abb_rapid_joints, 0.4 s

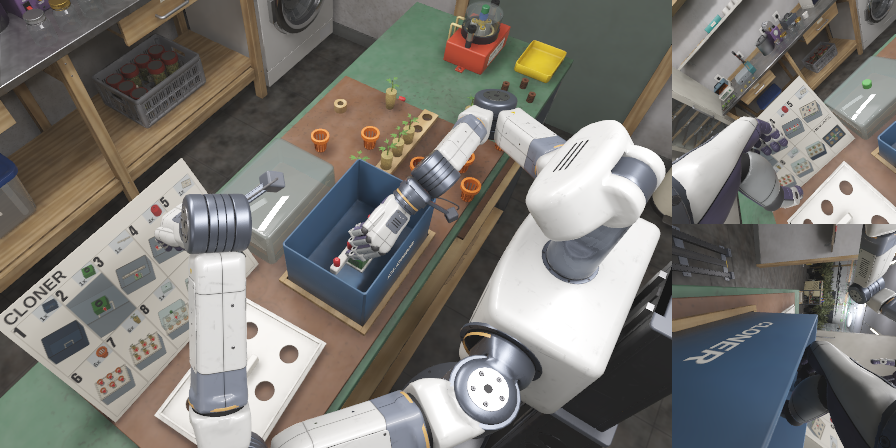R joints 67 40 -70 138 53 -56 -27, 408 25 125, 68 25 -68, -35 94 0, 14, tips 15 26 125, 15 67 126, 6 44 69, -10 41 61, -22 40 55. L joints 97 57 -53 104 82 -101 34, 520 280 337, 0 0 -100, -99 17 0, 59, tips 15 -10 124, 21 -85 126, 4 -84 125, -12 -85 122, -27 -87 109. Torso joints 643. Base. Camera 105 510 1022, 33 -46 -82, -82 -58 -1
T_ROB_R: MoveAbsJ [67.0,39.8,-70.0,138.4,53.1,-56.0,-27.3], vmax, fine, tool0;
T_ROB_R: g_MoveTo 14.4;
T_ROB_R: Set_thumb [15.3,26.5,124.7];
T_ROB_R: Set_index [15.0,67.3,125.9];
T_ROB_R: Set_middle [6.4,44.4,68.6];
T_ROB_R: Set_ring [-10.2,41.0,61.5];
T_ROB_R: Set_little [-21.5,40.0,55.4];
T_ROB_L: MoveAbsJ [97.2,56.6,-52.8,104.2,81.7,-101.1,33.9], vmax, fine, tool0;
T_ROB_L: g_MoveTo 59.5;
T_ROB_L: Set_thumb [14.5,-9.8,124.2];
T_ROB_L: Set_index [21.0,-84.5,125.5];
T_ROB_L: Set_middle [4.1,-84.1,125.4];
T_ROB_L: Set_ring [-12.4,-85.3,121.6];
T_ROB_L: Set_little [-27.4,-87.0,109.1];
Set_torso [643.2];
Set_base [0.0,0.0,0.0];

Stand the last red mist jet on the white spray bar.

T_ROB_R: MoveAbsJ [69.9,39.2,-68.3,138.5,56.7,-57.6,-26.6], vmax, fine, tool0;
T_ROB_R: g_MoveTo 15.9;
T_ROB_R: Set_thumb [15.0,25.3,124.6];
T_ROB_R: Set_index [14.5,67.9,125.7];
T_ROB_R: Set_middle [6.4,44.2,72.6];
T_ROB_R: Set_ring [-10.2,41.1,64.7];
T_ROB_R: Set_little [-21.5,40.0,58.5];
T_ROB_L: MoveAbsJ [97.2,56.7,-52.8,104.2,81.8,-101.1,33.8], vmax, fine, tool0;
T_ROB_L: g_MoveTo 60.0;
T_ROB_L: Set_thumb [14.7,-9.5,124.2];
T_ROB_L: Set_index [20.9,-84.7,125.5];
T_ROB_L: Set_middle [4.1,-84.3,125.4];
T_ROB_L: Set_little [-27.9,-86.9,108.8];
